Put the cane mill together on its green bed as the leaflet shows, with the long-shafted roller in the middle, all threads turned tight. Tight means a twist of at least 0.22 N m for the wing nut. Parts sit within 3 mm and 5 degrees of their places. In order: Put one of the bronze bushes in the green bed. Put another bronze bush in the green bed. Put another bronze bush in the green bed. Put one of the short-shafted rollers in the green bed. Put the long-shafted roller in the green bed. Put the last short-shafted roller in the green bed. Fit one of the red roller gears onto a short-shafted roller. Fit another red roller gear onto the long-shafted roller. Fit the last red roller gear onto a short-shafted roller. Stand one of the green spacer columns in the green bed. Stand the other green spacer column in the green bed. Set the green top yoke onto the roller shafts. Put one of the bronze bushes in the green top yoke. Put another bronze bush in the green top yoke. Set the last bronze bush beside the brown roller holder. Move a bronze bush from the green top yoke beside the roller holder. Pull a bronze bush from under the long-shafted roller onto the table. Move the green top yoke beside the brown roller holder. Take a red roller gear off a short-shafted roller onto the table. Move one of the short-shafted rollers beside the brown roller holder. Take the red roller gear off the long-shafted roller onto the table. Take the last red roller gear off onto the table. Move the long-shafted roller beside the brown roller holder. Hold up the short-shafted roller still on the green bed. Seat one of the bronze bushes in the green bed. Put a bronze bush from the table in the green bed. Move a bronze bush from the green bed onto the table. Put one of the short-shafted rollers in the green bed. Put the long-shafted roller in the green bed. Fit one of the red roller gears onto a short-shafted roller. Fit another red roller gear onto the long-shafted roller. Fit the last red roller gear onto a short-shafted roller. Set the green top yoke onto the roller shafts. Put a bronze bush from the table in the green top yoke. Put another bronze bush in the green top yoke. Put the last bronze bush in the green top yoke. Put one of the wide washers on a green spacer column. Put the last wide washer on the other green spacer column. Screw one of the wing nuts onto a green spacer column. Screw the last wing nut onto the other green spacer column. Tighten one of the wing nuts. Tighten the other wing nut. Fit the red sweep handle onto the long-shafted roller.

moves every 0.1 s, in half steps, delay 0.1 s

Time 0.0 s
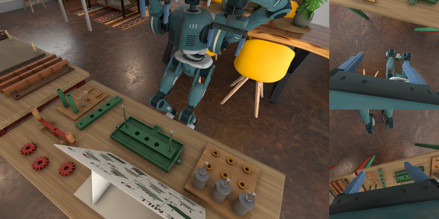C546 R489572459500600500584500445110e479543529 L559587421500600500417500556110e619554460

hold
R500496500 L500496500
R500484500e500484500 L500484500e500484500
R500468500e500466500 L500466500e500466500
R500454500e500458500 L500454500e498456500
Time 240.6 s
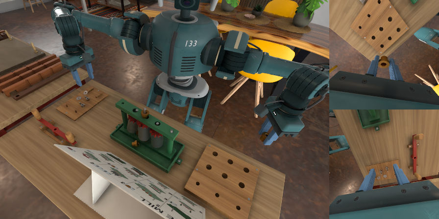C546 R420615400499600499448499415051e388574466 L580615332500600499501501600028e639584373

R507510480497494484500
R509516470495490476500
R511518464493488470500
R515520459493488468500
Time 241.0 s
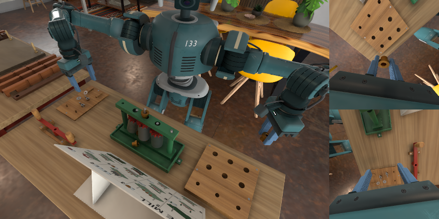C546 R422618395513599497453504412078e388575466 L580615332500600499501501600028e639584373

R517522459493488468500
R517522461491488468500
R517524461491488468500
R519526461489488468500
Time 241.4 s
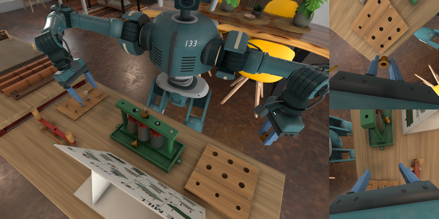C546 R425622386537593494463509408080e387576462 L580615332500600499501501600028e639584373

R519528463489488468500
R521530465487490468500
R523532465487490468500
R525534465487490468500
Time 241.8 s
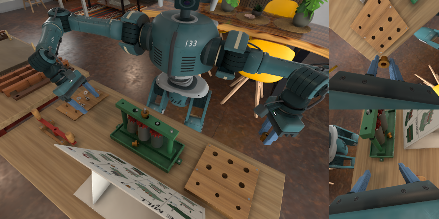C546 R430628378559581491473509404080e387578458 L580615332500600499501501600028e639584373

R525536465485492469500
R525538467485492471500e499516466
R525538471485492471500e499518464
R521530475487494476500
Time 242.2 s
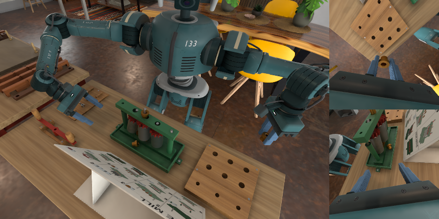C546 R436637370578561488483503402080e386582448 L580615332500600499501501600028e639584373

R515524483491496484500
R510514490496498490500
R506506494498500494500
R502502498498500498500
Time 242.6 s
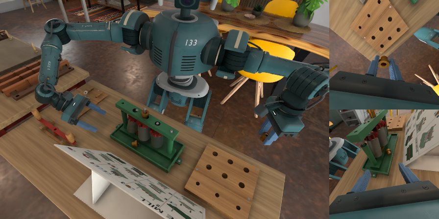C546 R438641367583554488485501401080e386585444 L580615332500600499501501600028e639583373

hold
hold
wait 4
L500492498500500496500
L498488496500500492500
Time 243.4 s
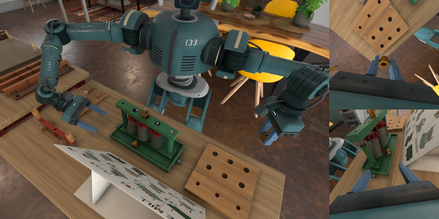C546 R439641367584553487485500401080e386586444 L580615332500600499501501600028e639583373

L492502490500500490500
L485522485500500488500
L479550481502500488500
L475574477500500488500
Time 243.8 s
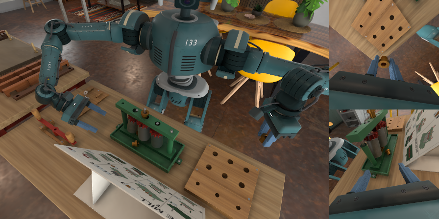C546 R439641367584553487485500401080e386586444 L578616330507600499501501600028e636583368

L475590475500498490500
L475598475500498490500
L477600477500500490500
L477598477500500490500e469518461
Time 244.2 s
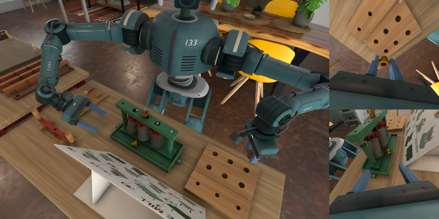C546 R439641367584553487485500401080e386586444 L573634325516599500500500600028e631586360

L479592479500500490500e463518459
L481580481500500490500
L488562486500500490500
L492542492500500492500
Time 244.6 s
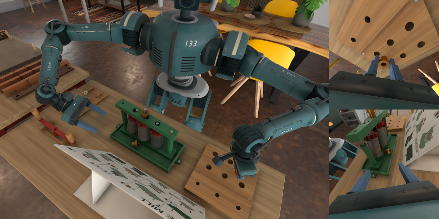C546 R439641367584553487485500401080e386586444 L568654321524597500500500600028e624590352

L496524496500500494500
L500512498500500496500
hold
L500500500
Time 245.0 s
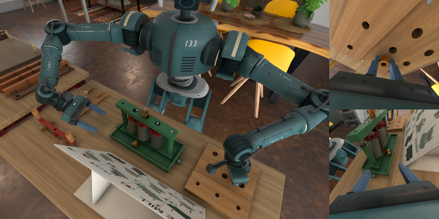C546 R439641367584553487485500401080e386586444 L567661319528596500500500600028e620593348

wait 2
L500502500
L500504500
L500506500
L498508500
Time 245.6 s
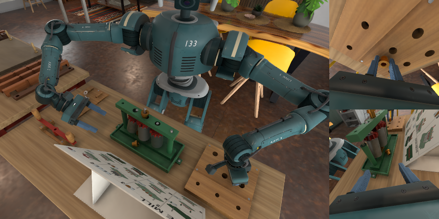C546 R439641367584553487485500401080e386586444 L567661319528596500500500600028e620593348

L498508500
L500508500
L500508500500502500500
L500500500500500500500
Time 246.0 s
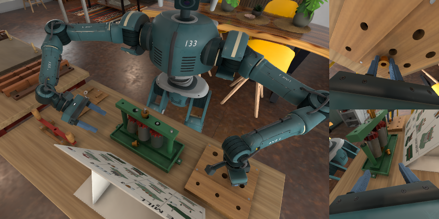C546 R439641367584553487485500401080e386586444 L567662319529596500500500600028e619593348

hold
hold
hold
hold
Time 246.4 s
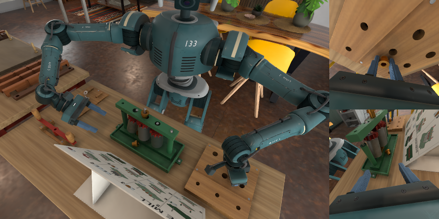C546 R439641367584553487485500401080e386586444 L567662319529596500500500600028e619593348

hold
L500500500500500500513
hold
hold
hold
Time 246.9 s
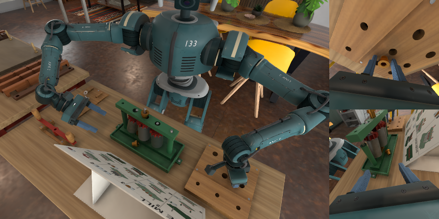C546 R439641367584553487485500401080e386586444 L567662319529596500500500600041e619593348

L500494500
L500480500
L498470502500502502503
L496466504
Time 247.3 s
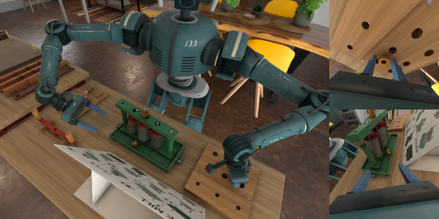C546 R439641367584553487485500401080e386586444 L567660319528596500500500600041e620593348

L489466514500500504500
L477464525498498506500
L463460537498496508500
L450452548500494508500
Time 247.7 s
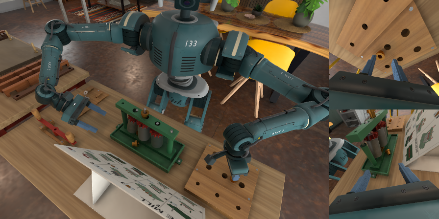C546 R439641367584553487485500401080e386586444 L563652323525597499500501600044e621591349

L438448554500490508500
L430446557498488506500
L426446555496486506500e447482462
L422446553496484506500e438476458
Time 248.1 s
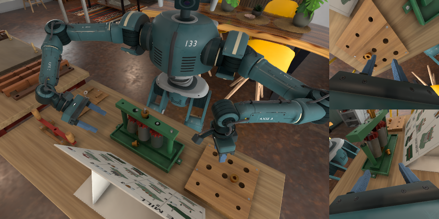C546 R439641367584553487485500401080e386586444 L550640335520598499493503600044e615589345

Re498500500 L420446551498480506500e428474459
L418448549498478506500e423458463
L418448547498476506500e421454467
L418450545496472506500e415460473
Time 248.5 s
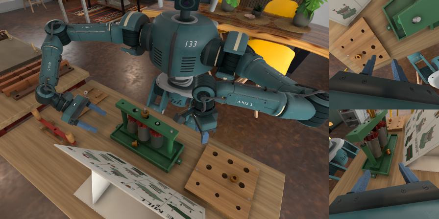C546 R439641367584553487485500401080e386586444 L532629346516599499478505597044e600582336

L415452539496470506500e411462479
L415456537498468506500
L417458533498466506500
L419462531496466506500
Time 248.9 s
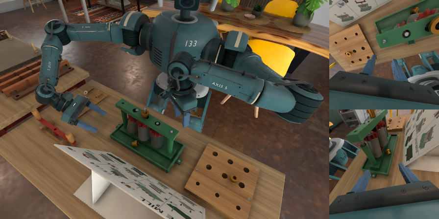C546 R439641367584553487485500401080e386586444 L514619355512599499456506590044e581574331

L421466525496464506500
L425472523496462508500
L429478519498462508500
L432484514498464508500
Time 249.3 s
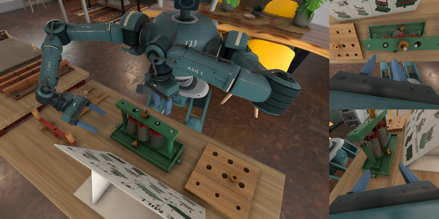C546 R439641367584553487485500401080e386586444 L497612360507600499433506574044e564567332

L442492510498466506500
L454498506498472506500
L470502503498480508500
L484506501500488506500
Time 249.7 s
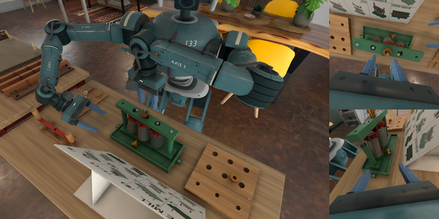C546 R439641367584553487485500401080e386586444 L485610362502600499417502555044e553564334

L492506500500494504500
hold
hold
hold
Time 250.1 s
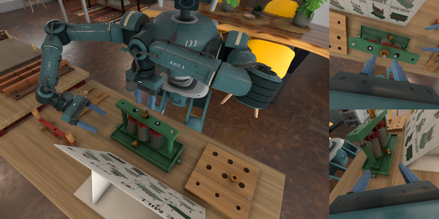C546 R439641367584553487485500401080e386586444 L484611362500600499415501553044e553565334

hold
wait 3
L500508496498500508500
L500518494497500514500
L500528494497500514500e522510493
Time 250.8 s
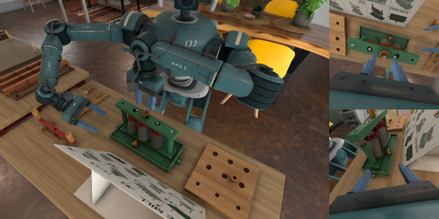C546 R439641367584553487485500401080e386586444 L484612362496600498415498553044e554565333

L498534496496500510500
L496530498
L498524498
L498516500
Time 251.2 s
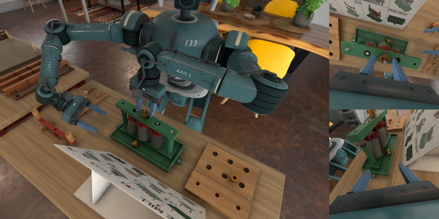C546 R439641367584553487485500401080e386586444 L484619361490599496415494553044e558568332

L498510500
hold
L500502500
L500500500500500500497
hold
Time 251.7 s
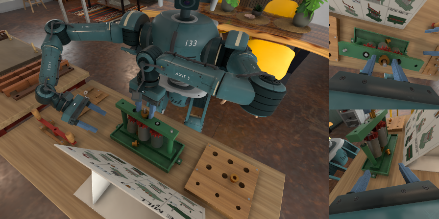C546 R439641367584553487485500401080e386586444 L483620361490599496415494553044e557569332

hold
L500500500500500500497
hold
L500500500500500500497
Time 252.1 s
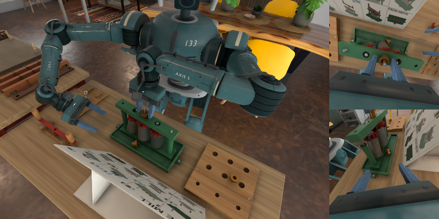C546 R439641367584553487485500401080e386586444 L483620361490599496415494553038e557569332

hold
L500500500500500500497
hold
L500500500500500500497
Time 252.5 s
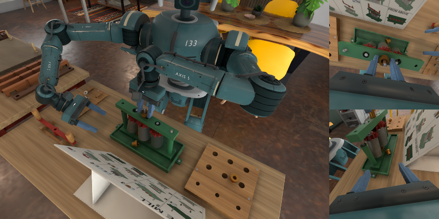C546 R439641367584553487485500401080e386586444 L483620361490599496415494553032e557569332

hold
L500500500500500500497
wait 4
L502498500
L502496500
L500492500
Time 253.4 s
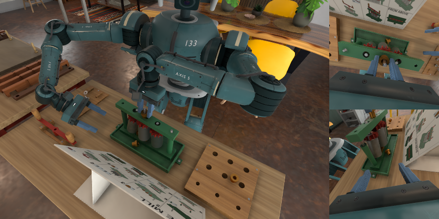C546 R439641367584553487485500401080e386586444 L483620361490599496415494553029e557569332

L500490500
L500490500
L500490500
L502490502
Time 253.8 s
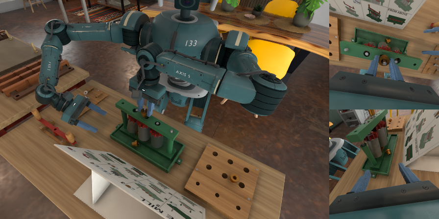C546 R439641367584553487485500401080e386586444 L483618361491599496415494553029e557569332

L502490502
L500490500
L500490500
L500490500
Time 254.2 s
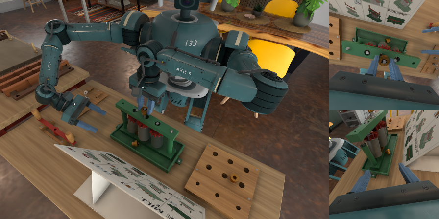C546 R439641367584553487485500401080e386586444 L484616361490599496415494553029e558568332

L500490500
L500490502
L500490502
L500488500500498500500
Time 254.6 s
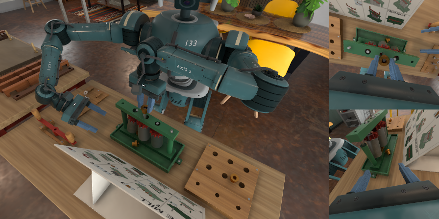C546 R439641367584553487485500401080e386586444 L484614362491599496415494553029e557567332

L500490500
L500490502
L502490502
L500490500
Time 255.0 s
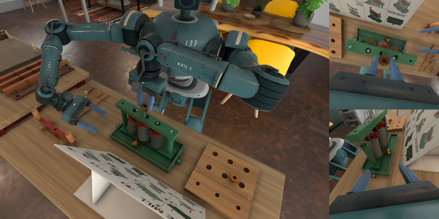C546 R439641367584553487485500401080e386586444 L484612362491599496415494552029e557565333

L500490500
L500490502
L500490502
L500490500
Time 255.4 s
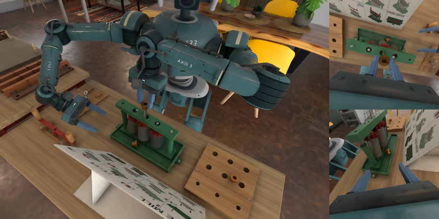C546 R439641367584553487485500401080e386586444 L484610362491599496415494552029e557564333

L500492500
L500494500
hold
hold
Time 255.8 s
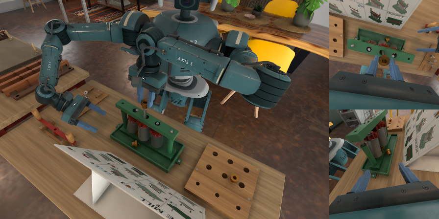C546 R439641367584553487485500401080e386586444 L484608362491599496415494552029e557564333

hold
L502490500
L504480500
L512478496500502498500
L522484489
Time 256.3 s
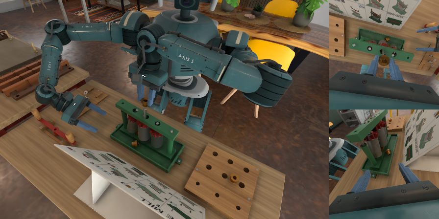C546 R439641367584553487485500401080e386586444 L484606362491599496415494553029e558563334

L531494483500502498500
L543504478500502498500
L553514474502502496500
L559524470502504496500e564518494
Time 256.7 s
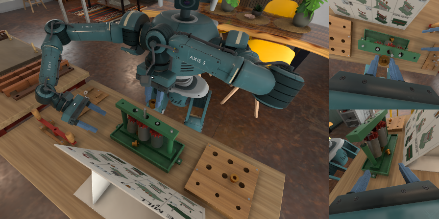C546 R439641367584553487485500401080e386586444 L492605358492600496416496554029e564563333

L567536468500504496500e574526495
L575544463500504498500e582532501
L581552461500504498500
L583556459500504496500
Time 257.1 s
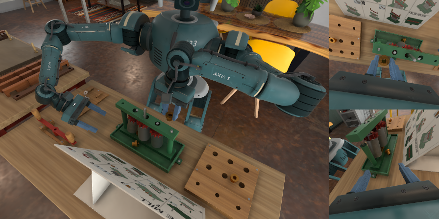C546 R439641367584553487485500401080e386586444 L507613350494600497417497556029e580569332

L583562459500506496500
L581564459500506496500
L579564461
L579566461500504498500
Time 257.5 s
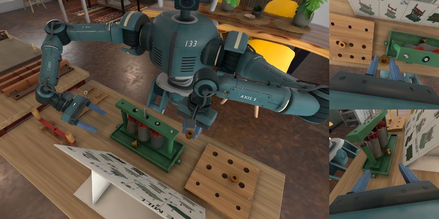C546 R439641367584553487485500401080e386586444 L525627341496600497420499560029e600578336

L579568463500504496500e572526541
L577568463500504496500e564522542
L569566466500504496500e553520540
L563566468500504496500
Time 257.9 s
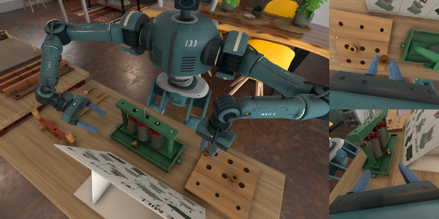C546 R439641367584553487485500401080e386586444 L542642333498600498422500562029e616585345

L551558474
L537550481500502498500
L524540489
L514532494500500498500
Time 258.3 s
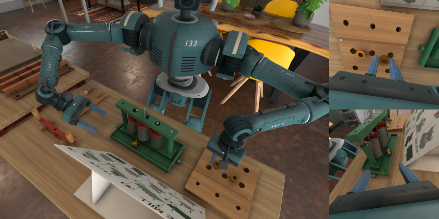C546 R439641367584553487485500401080e386586444 L552655328500600498423501564029e624589352

L508522496500500498500
L502514500
hold
hold
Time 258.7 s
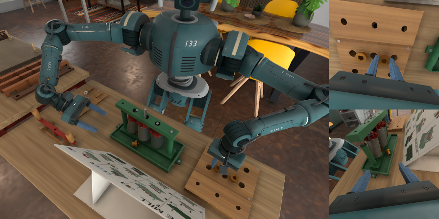C546 R439641367584553487485500401080e386586444 L553659328501600498423502564029e623590352

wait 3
L500502500
L500506500
L500508500500500498500
L500508500
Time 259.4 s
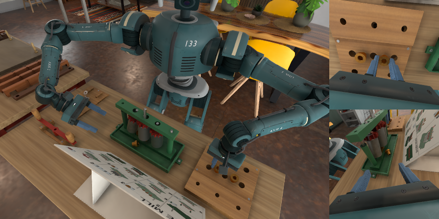C546 R439641367584553487485500401080e386586444 L553659328501600498423502564029e623590352

L500506500
L500500500
hold
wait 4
R496496502500506502460 L500500500500500500512
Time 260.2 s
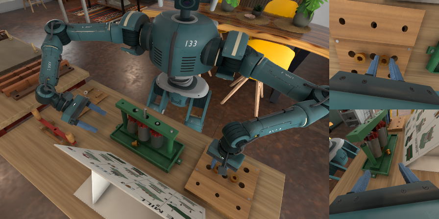C546 R439641367584553487485500401080e386586444 L553660328502600498423502564029e623591351

R492494504500514504460 L500498500
R488490504502518504461 L500490500
R486490505502520504500 L500478502
R486490506502522504500 L494470508
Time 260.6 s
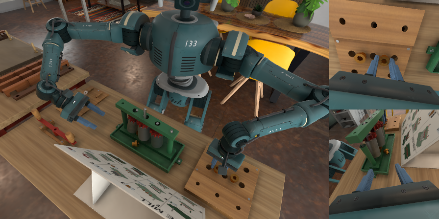C546 R437640368581555481477500403057e386585449 L553659328502600498423502564029e623590351

R486488506500524504500 L487468516498500502500
R488488506500522502500 L475462527
R488490504500518500500 L463454539500500502485
R492494502500512500500 L452448546500500502500
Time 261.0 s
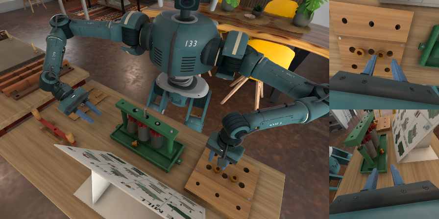C546 R434637369575557468461500408036e386585459 L550652331501600497423502564041e623589351

R496498502500506500500 L444444550498498502500
L438442550
R498500500e500500502 L434444548e434472454
Re502498502 L432444544500500502500
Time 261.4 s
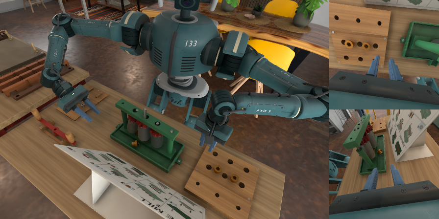C546 R433636370573557463455500411036e387585462 L539640342499600496423502563026e614586344

L429444543
L427446541
L427448537498500502500
L425450533
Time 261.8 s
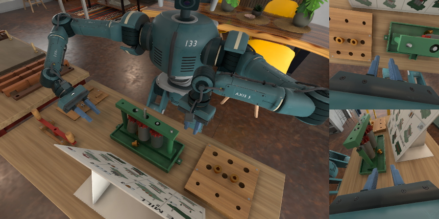C546 R433636370573557464455500410036e387585462 L523628351499600496422502563026e597579335

L427452531500498502500
L427456527
L429460523
L431466519498500502500
